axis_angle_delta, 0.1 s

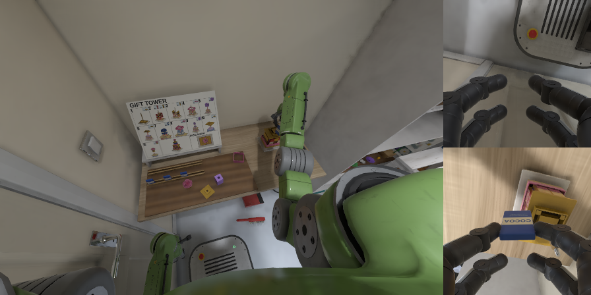R 557 -459 1071, 5 -16 -99, 97 25 1, 30, tips 18 -22 147, 18 24 146, -18 18 145, -18 -18 145. L 196 190 690, 0 0 -100, -98 -20 0, 21, tips 18 18 146, 18 -18 147, -18 -18 147, -18 18 147. Base. Head -14 53. Camera 104 -19 1623, 58 -14 -80, -24 -97 0

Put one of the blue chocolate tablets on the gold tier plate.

right position: 1.9 -5.0 1.0; rotation: -0.07 -0.04 -1.00 7.5; gripper: 1.5; thumb: 0.0 0.8 -0.2; index: 0.0 -1.0 -0.3; middle: 0.0 -0.5 -0.1; ring: 0.0 0.5 -0.1
left position: 0.0 0.0 0.0; gripper: 2.1; thumb: 0.0 0.0 0.0; index: 0.0 0.0 0.0; middle: 0.0 0.0 0.0; ring: 0.0 0.0 0.0
base: 0.0 0.0 0.0
